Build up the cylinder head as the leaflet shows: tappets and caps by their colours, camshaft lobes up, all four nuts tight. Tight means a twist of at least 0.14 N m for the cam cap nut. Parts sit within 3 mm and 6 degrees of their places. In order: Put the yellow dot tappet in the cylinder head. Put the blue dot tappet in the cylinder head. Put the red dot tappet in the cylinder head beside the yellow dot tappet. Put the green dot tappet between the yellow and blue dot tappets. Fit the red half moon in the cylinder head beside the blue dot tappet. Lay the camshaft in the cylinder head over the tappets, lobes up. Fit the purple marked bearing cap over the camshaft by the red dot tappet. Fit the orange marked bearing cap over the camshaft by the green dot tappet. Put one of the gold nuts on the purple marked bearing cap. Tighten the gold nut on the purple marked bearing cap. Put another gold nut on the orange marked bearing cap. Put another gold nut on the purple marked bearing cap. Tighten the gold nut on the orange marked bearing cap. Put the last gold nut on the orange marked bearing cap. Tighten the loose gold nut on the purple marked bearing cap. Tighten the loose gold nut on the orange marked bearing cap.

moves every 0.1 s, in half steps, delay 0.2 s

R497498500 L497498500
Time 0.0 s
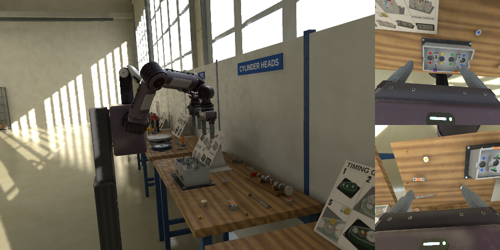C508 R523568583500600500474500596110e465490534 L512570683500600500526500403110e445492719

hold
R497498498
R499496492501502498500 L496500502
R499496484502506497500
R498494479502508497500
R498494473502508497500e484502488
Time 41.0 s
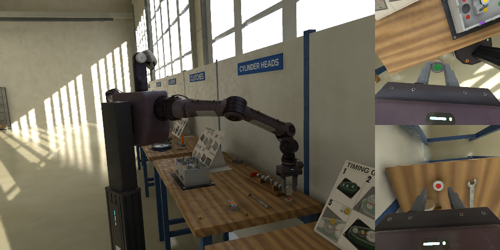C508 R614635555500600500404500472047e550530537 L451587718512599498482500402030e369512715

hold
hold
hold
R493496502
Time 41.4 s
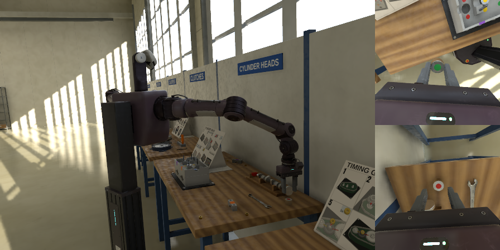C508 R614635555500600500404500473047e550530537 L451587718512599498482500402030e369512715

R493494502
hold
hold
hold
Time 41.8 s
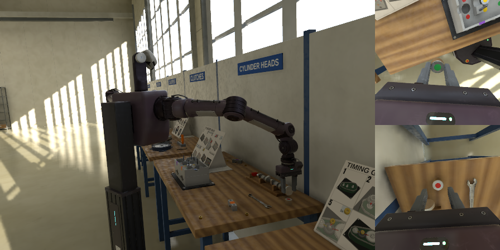C508 R614635555500600500404500473047e549530537 L451587718512599498482500402030e369512715

R497514500
R494530501
R493536500
R496532499
R497526500
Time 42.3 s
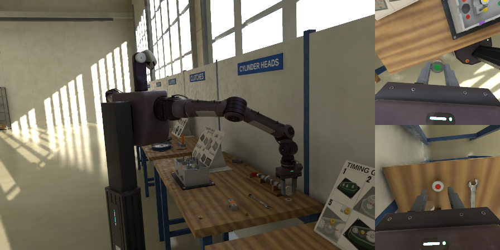C508 R613639556500600500404500472047e550532539 L451587718512599498482500402030e369512715

R497518500500500500475
R496510499
hold
R498498499
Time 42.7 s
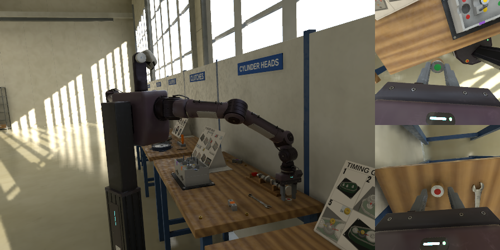C508 R613645556500600500404500473047e551534541 L451587718512599498482500402030e369512715

hold
hold
hold
hold
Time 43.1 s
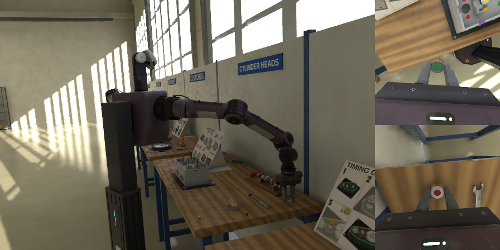C508 R613645555500600500404500473031e551534541 L451587718512599498482500402030e369512715

hold
R497478500500498500500
R496456502500496500500
R488436509501490498500
R478424519500482500500
R460420540500476500500
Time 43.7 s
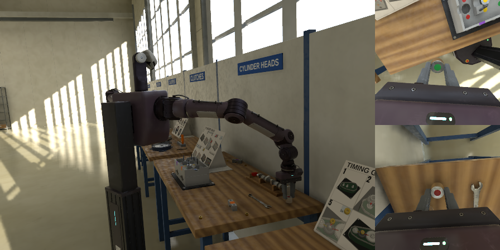C508 R613641556500600500404500471031e551532539 L451587718512599498482500402030e369512715

R443424560500470500500
R429438574499466502500
R421452586499460502500
R416468592500454500500
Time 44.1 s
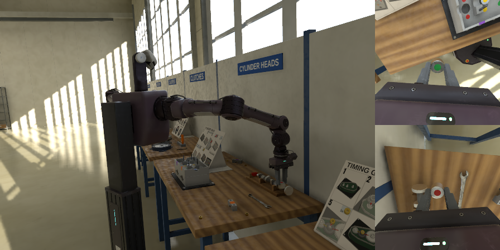C508 R604623566501600500412501452031e544528528 L451587718512599498482500402030e369512715

R413476592500450500500
R413480592499444502500
R413482592500438503500e520484533
R413482592500432503500e527482540
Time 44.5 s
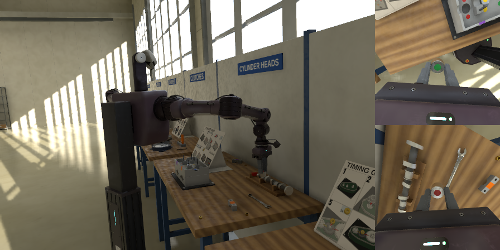C508 R585616586501600500435500424031e545527529 L451587718512599498482500402030e369512715

R413480592502426501500e529482554
R413482592500422500500e532478567
R413480592500420500500e533476572
R413480592502418501500e530474583
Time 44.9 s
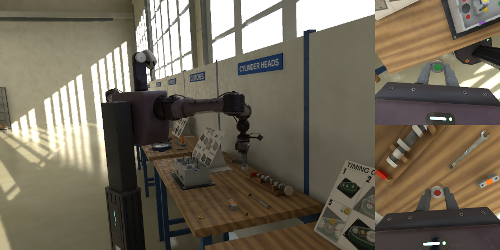C508 R566612606500600500484500401031e550523539 L451587719512599498482500402030e369512715

R414482591502418501500e525460596
R416482589500418500500e519458609
R414480591500420500500e512468611
R416480592502422501500e501472616
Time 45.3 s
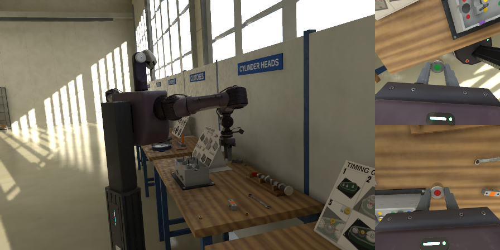C508 R550609624500600500539500408031e555518554 L451587719512599498482500402030e369512715

R414480591500426503500
R416480589502432501500
R416480589500436500500e467468618
R417480590500442500500e451458618
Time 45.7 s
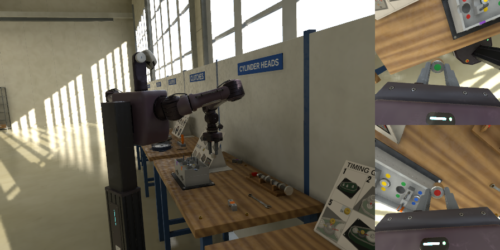C508 R528605647500600500588500452031e554510585 L451587719512599498482500402030e369512715

R417482590502448501500e444468608
R416488589502454501500
R417496588502460501500
R422514581502466501500
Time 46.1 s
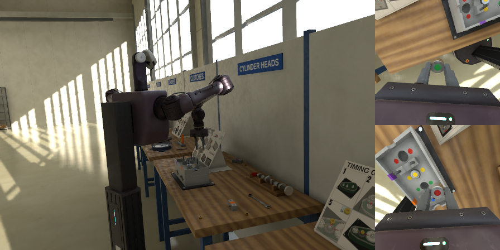C508 R512601664500600499599500489031e545503604 L451588719512599498482500402030e369512715

R433532572503470500500
R454548548501476498500
R474554525501484498500
R491546508502488501500
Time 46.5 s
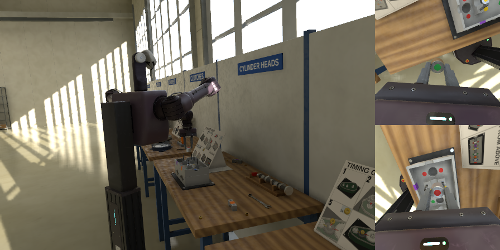C508 R493606685500600499598500519031e528508627 L451588719512599498482500402030e369512715

R500534500502492501500
R501516496
R501504496
R500498497
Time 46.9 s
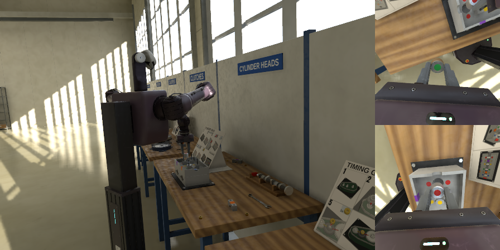C508 R491616687500600499596500527031e526512630 L451587719512599498482500402030e369512715

hold
hold
hold
R504498495
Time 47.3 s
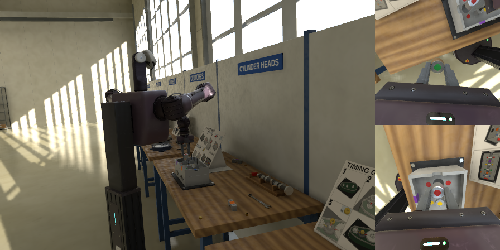C508 R491616687500600500596500527031e526512630 L451587719512599498482500402030e369512715

R505498494
R502498494
hold
hold
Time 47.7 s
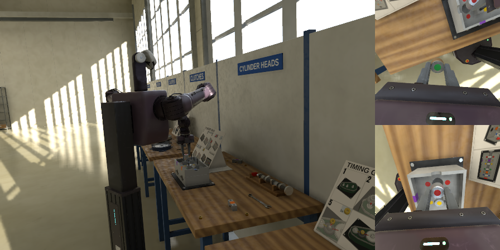C508 R491616687500600500596500527031e526512630 L451587719512599498482500402030e369512715

R500516497
R500532497
R501534496
R502530497
R501526498
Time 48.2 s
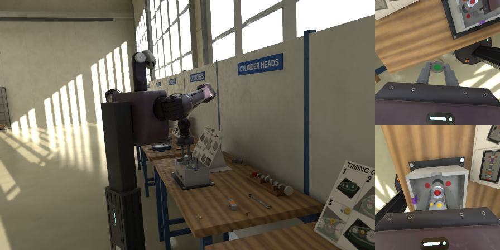C508 R491620687500600499596500527031e526515631 L451587719512599498482500402030e369512715

R500522497
R499518494
R498516496
R500510497
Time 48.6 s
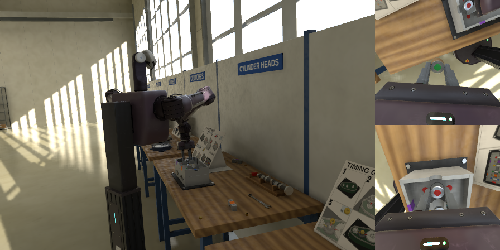C508 R492626687500600500596500527031e525519632 L451587719512599498482500402030e369512715

hold
hold
R501500496500500500514
hold
hold
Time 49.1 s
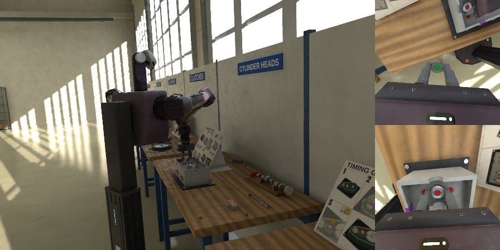C508 R491628687500600500596500527031e525520632 L451587719512599498482500402030e369512715

hold
hold
hold
R500486497
R498468499
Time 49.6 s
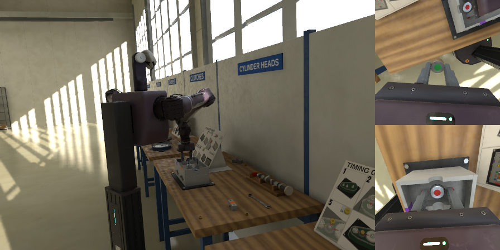C508 R492629686500600499596500527045e525520632 L451587719512599498482500402030e369512715

R501452498
R501444496500504500500
R512436491500510500486 L507500488500502500500
R532428484500514500500 L518504473500506500500
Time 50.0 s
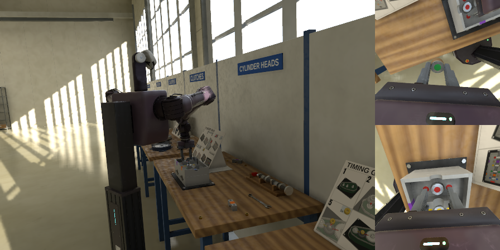C508 R492621687500600500596500526045e526515630 L451587719512599498482500402030e369512715

R556436475500520500500 L532510457500510500500
R582458464500526500500 L544514441500516500500
R594482458500530500500 L552516431500522500500
R593500460500532500500 L556518425500528500500e579478514
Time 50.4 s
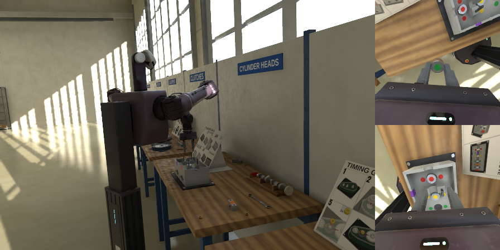C508 R501607683500600500599500514035e535507621 L456590712512599497476500403030e377509718

R588510463500536500500 L554518425500532500500e579476512
R578514466500536500500 L546516432501534498500e575482506
R571516468500536500500 L540514440500536497500e569488502
R567516470500536500500 L539512444498536499500
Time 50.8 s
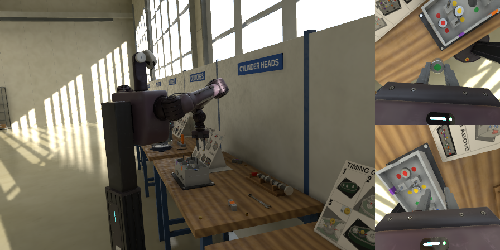C508 R521608675500600500599500487031e544509609 L468594697511599495455500411030e394505720

R564516471500536500500 L538512446500534500500
R563514472500536500500 L538512449500534500500
R563514472500538500500 L537512448500534500500
R560514473500538500500 L538512446500534500500
